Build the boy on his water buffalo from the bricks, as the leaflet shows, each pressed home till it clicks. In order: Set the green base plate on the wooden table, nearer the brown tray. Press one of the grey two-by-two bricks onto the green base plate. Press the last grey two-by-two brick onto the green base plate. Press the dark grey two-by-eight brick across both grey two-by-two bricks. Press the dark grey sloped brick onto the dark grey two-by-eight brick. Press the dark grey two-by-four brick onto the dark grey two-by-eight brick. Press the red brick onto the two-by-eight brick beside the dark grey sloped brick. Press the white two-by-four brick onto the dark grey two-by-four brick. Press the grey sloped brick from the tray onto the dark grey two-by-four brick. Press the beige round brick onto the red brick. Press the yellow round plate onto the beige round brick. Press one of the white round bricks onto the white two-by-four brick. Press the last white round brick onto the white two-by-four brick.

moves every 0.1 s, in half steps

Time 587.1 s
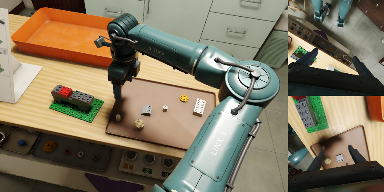C551 R496625358499600501536499593076e551566309 L407596302500600499402500481110e340554273

R604506498
R604506498
R604506498500502498500e550516453
R604506496e544514454
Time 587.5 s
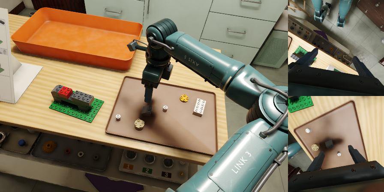C551 R519626357499600501537499593076e564571299 L408596302500600499402500481110e340554273

R604506498e540516454
R604506498
R604506498
R604506498498502500500
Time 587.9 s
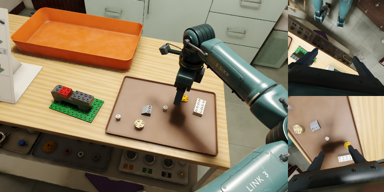C551 R542628357499600501537500593076e573575289 L408596302500600499402500481110e340554273

R600508499
R584520498
R564530498
R536528499
